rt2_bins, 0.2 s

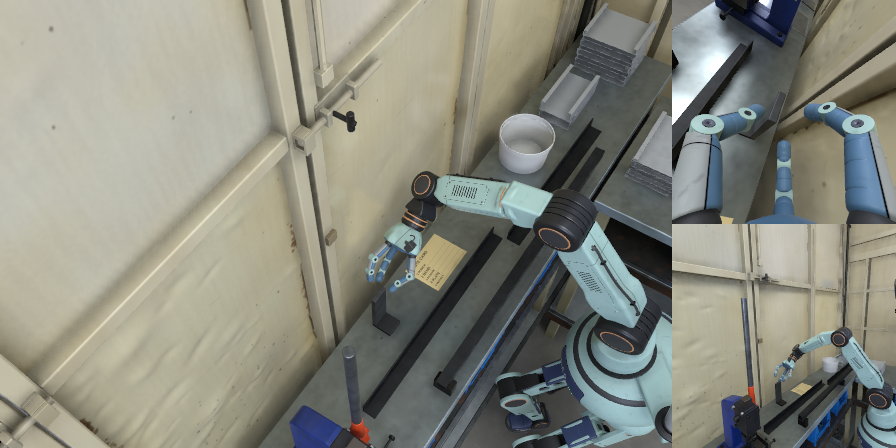R 510 -197 155, 60 58 -56, 70 -72 0, 51, tips 0 -33 147, 29 17 147, -29 17 147. Camera 647 619 1646, -3 -56 -83, -99 15 -6

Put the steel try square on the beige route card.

0 132 137 114 129 128 129 178 128 130 128 126 127 128 130 127 128
